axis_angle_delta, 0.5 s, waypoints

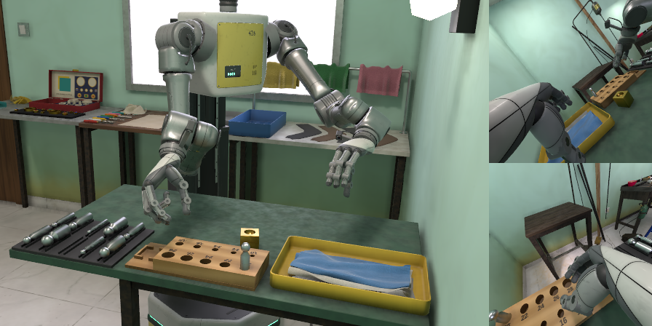R 533 -574 894, 69 2 -72, -19 -96 -21, 32, tips 15 26 134, 25 75 136, 7 75 135, -11 44 71. L 716 -212 928, 13 -48 -87, -24 84 -49, 93, tips 10 4 133, 25 -106 136, 6 -106 136, -11 -107 132. Base. Camera 1356 -1152 1303, -69 66 -28, 69 73 2

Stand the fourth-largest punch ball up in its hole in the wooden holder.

right position: -11.1 -3.9 0.4; rotation: 0.38 0.78 -0.50 36.5; gripper: 3.3; thumb: 0.0 0.0 0.0; middle: 0.0 0.0 0.0; ring: 0.0 -0.1 -0.1
left position: 0.0 0.0 0.0; gripper: 9.4; thumb: 0.0 0.0 0.0; middle: 0.0 0.0 0.0; ring: 0.0 0.0 0.0
base: 0.0 0.0 0.0
